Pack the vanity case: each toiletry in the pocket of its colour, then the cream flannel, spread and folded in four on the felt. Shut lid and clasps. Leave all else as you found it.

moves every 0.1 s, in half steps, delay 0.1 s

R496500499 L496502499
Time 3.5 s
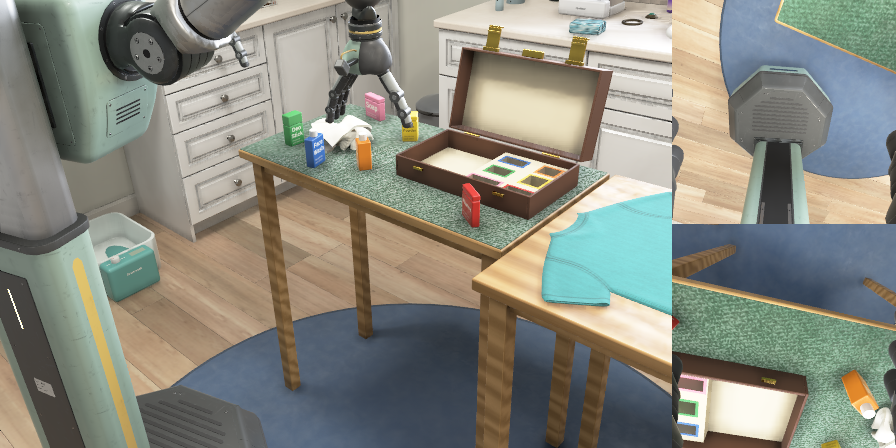C529 R511612558501600500412501547126t500425645i523574647m500574647r477574647e500517488 L426601639500600500588500453126t500576645i523426647m500426647r477426647e352513641

R498496499 L496498499
R498486499e499480502 L498486499e501482496
R496472499e499466502 L498472499e501466496
R496460499e497456501 L496460499e501456496
R496452499e496450500 L496452499e500452494
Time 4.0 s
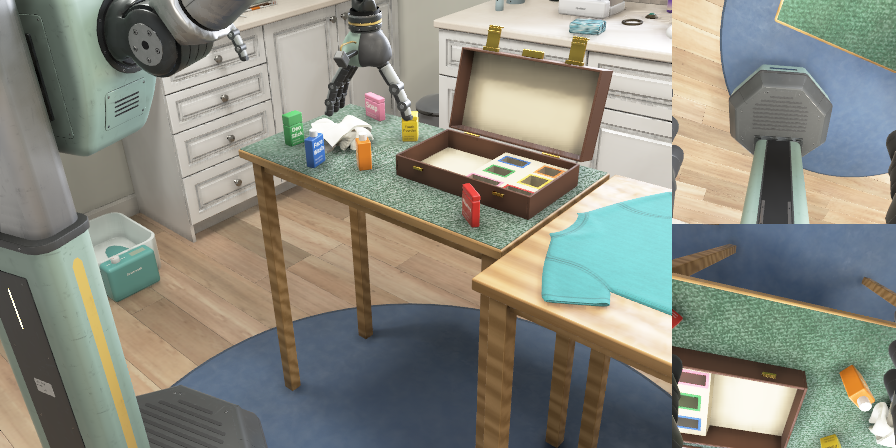C529 R511605558501600500412501547126t500425645i523574647m500574647r477574647e500512488 L426595639500600500588500453126t500576645i523426647m500426647r477426647e352507641

R496452499e495450502 L496452499e500452496
R498456499e497452503 L496456499e501454496
R498460499e499456502 L498462499e501456496
R498462499e499456502 L498462499e503456497
R496462499e497456501 L496462499e501458498
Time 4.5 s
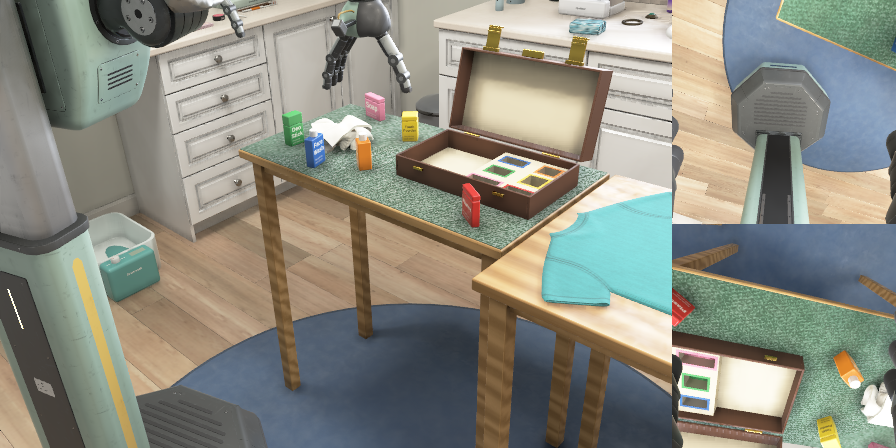C529 R511593558501600500412501547126t500425645i523574647m500574647r477574647e500500488 L426582639500600500588500453126t500576645i523426647m500426647r477426647e352495640

R496462499e497454503 L496462499e501458498
R496462499e499456504 L496462499e501458496
R496462499e499458502 L496464499e501458496
R498462499e499458502 L496464499e501458496
R498470499e501460503 L496470499e503462499
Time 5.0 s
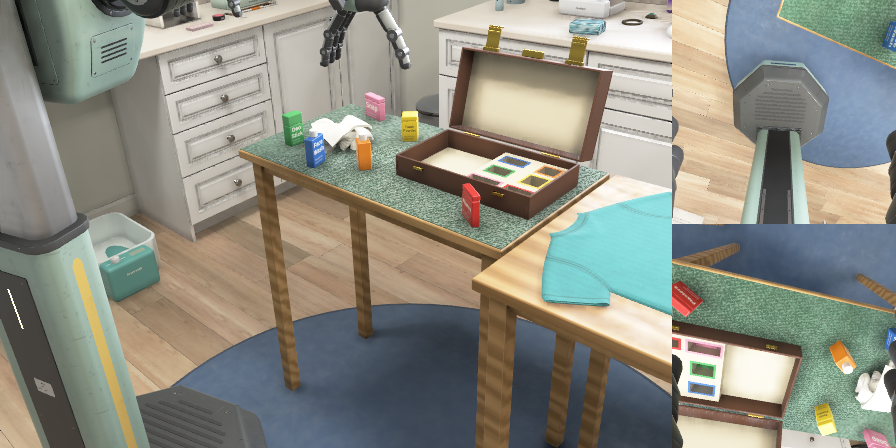C529 R510582558501600500412501547126t500425645i523574647m500574647r477574647e500489488 L426571639500600500588500453126t500576645i523426647m500426647r477426647e352484640

R496482499e502468505 L498482499e504470501
hold
hold
R498500499 L496500500
hold
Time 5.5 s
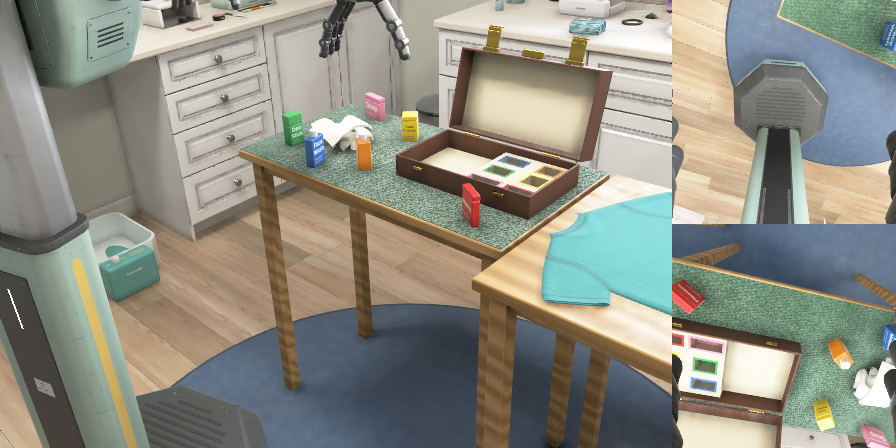C529 R511580558501600500412501547126t500425645i523574647m500574647r477574647e500486488 L426569639500600500588500453126t500576645i523426647m500426647r477426647e352481641

hold
B502500499
B508500494
B518500485
L501504503 B528499477
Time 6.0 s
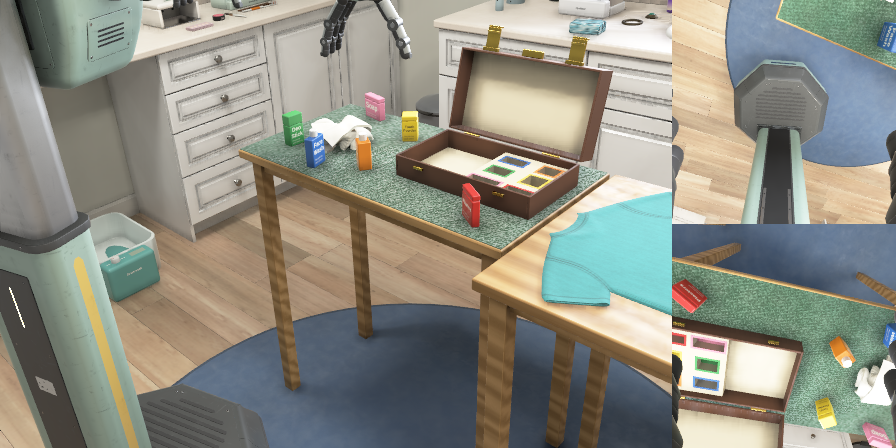C529 R512579558501600500413501549126t500425645i523574647m500574647r477574647e501485489 L429568641501600501587500451126t500576645i523426647m500426647r477426647e356481644

B537498470
B544498464
B548498461
B551497458
B552497458
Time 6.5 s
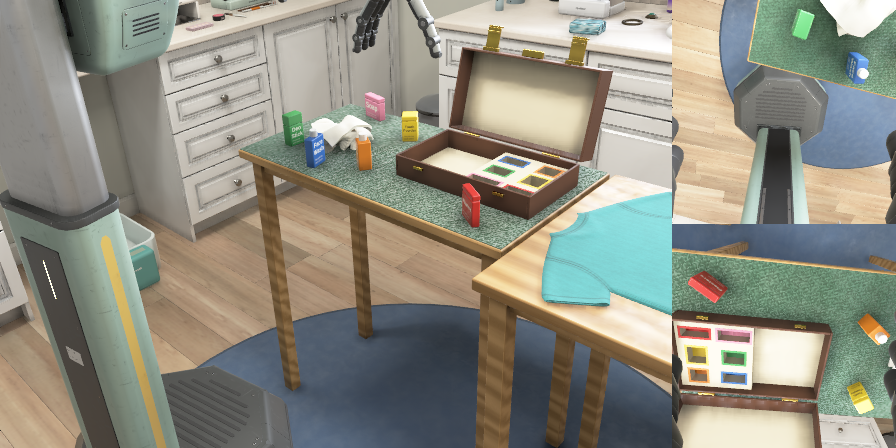C529 R529580560501600500420501560126t500425645i523574647m500574647r477574647e507485492 L458569653500600500580500439126t500576645i523426647m500426647r477426647e386481666

B549498460
B544498463
B539498468
B531499475
B521499482
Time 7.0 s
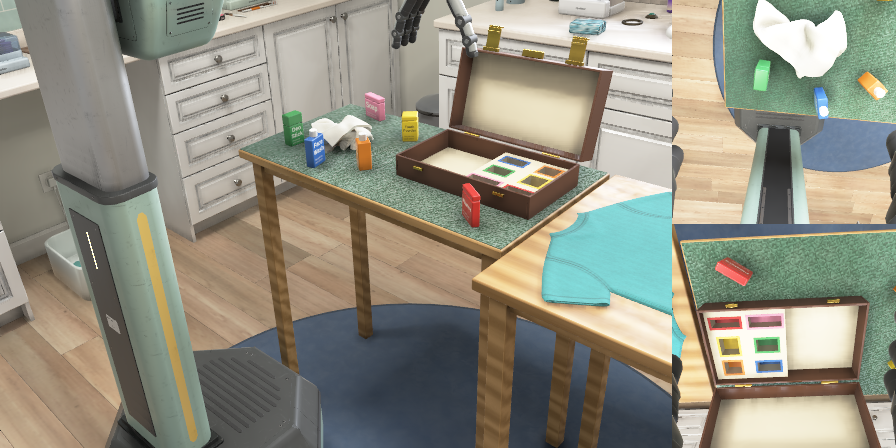C529 R544580559500600500429501570126t500425645i523574647m500574647r477574647e513486494 L486569660500600500571500430126t500576645i523426647m500426647r477426647e416481683

B511499490
hold
hold
hold
hold
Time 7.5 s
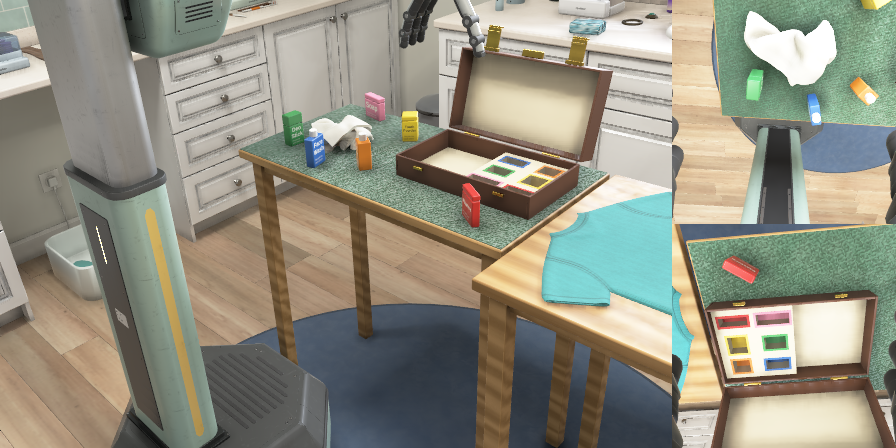C529 R545579557501600500430501572126t500425645i523574647m500574647r477574647e514486493 L489568660501600500570500428126t500576645i523426647m500426647r477426647e419481684

hold
hold
hold
hold
hold
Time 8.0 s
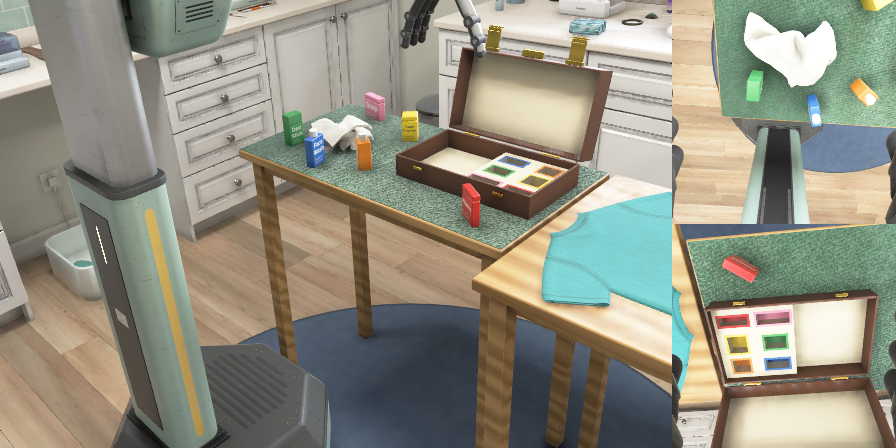C529 R546580558501600500430501572126t500425645i523574647m500574647r477574647e514485494 L490569660500600500570500428126t500576645i523426647m500426647r477426647e420481684

hold
Rt500503500i500497500m500497500r500497500 L486512507500490500500t500496500i500504500m500504500r500504500e491494501
Rt500507500i500493500m500493500r500493500 L472526517500476500500t500493500i500507500m500507500r500507500e479494509
Rt500510500i500490500m500490500r500490500 L450540527500462500500t500490500i500510500m500510500r500510500e465506529
Rt500511500i500490500m500490500r500490500 L434552536500450500500t500489500i500510500m500510500r500510500e455524547
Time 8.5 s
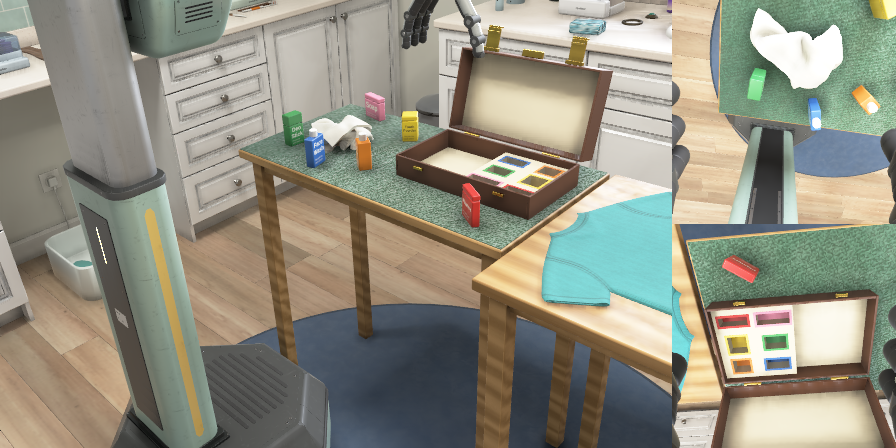C529 R546580558501600500430501572118t500431646i523567647m500567647r477567647e514485494 L484574664500600500581500441118t500569645i523433647m500433647r477433647e415482688

Rt500509499i500490499m500490499r500490499 L425562541500442500500t500490500i500510500m500510500r500510500e451534553
Rt500507500i500490500m500490500r500490500 L423564542500438500500t500492500i500511500m500511500r500511500
Rt500506500i500489500m500489500r500489500 L422564544500436500500t500494500i500511500m500511500r500511500
Rt500506500i500489500m500489500r500489500 L423564542500436500500t500494500i500511500m500511500r500511500
Rt500507500i500489500m500489500r500489500 L423564540500438500500t500494500i500511500m500511500r500511500
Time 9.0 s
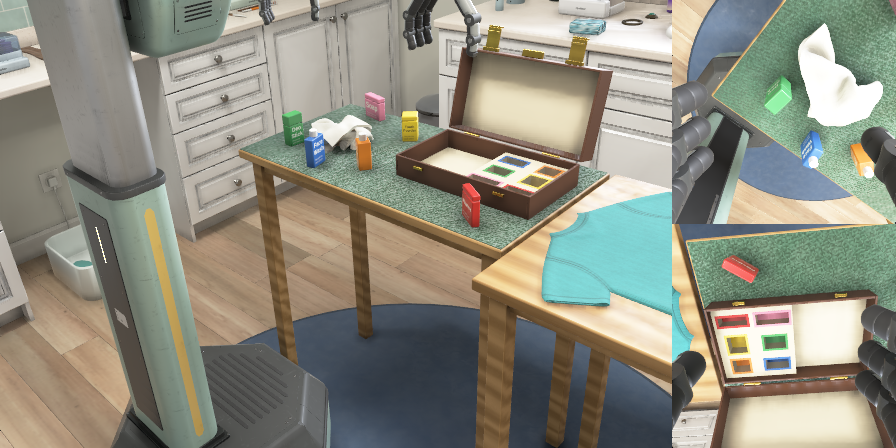C529 R545580558501600500430501572091t500442646i523551647m500551647r477551647e514486494 L464591676500600500600500496091t500558646i523449647m500449647r477449647e400494703

Rt500508499i500489500m500489500r500489500 L423566542500438500500t500493499i500511500m500511500r500511500
Rt500508499i500489500m500489500r500489500 L422564544499436502500t500492499i500511500m500511500r500511500e436538526
Rt500509500i500488500m500488500r500488500 L425562543499438502500t500491500i500512500m500512500r500512500e435544523
Rt500510500i500490500m500490500r500490500 L430560541502442501500t500490500i500505500m500505500r500505500e433550523
Rt500510500i500495500m500495500r500495500 L436554537502448501500t500490500i500505500m500505500r500505500e438540514
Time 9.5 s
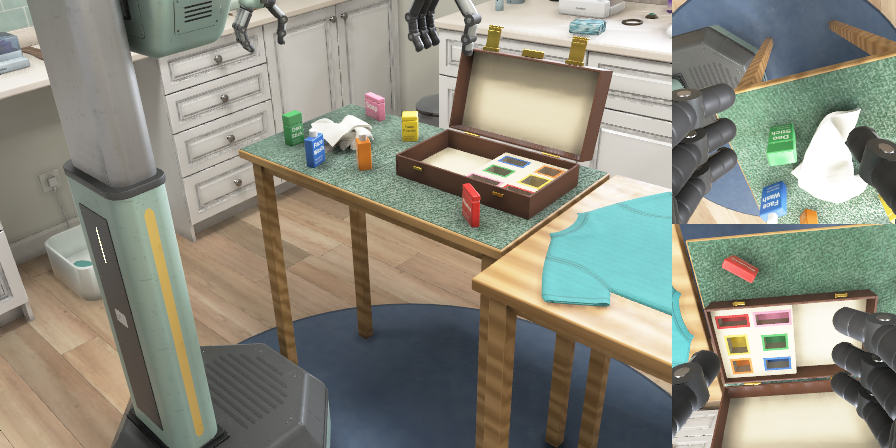C529 R545579558501600500430501572064t500453645i523535647m500535647r477535647e514486494 L444608688500600500585500553065t500548645i523465647m500465647r477465647e381508711

Rt500510500i500496500m500496500r500496500 L451542526500460500500t500490500i500504500m500504500r500504500
Rt500510500i500498500m500498500r500498500 L468528515500474500500t500490500
Rt500501500 L484512507502488501500t500498500
Rt500508499i500494499m500494499r500494499 Lt500491499i500506499m500506499r500506499
Rt500502500i500499500m500499500r500499500 Lt500498500i500501500m500501500r500501500
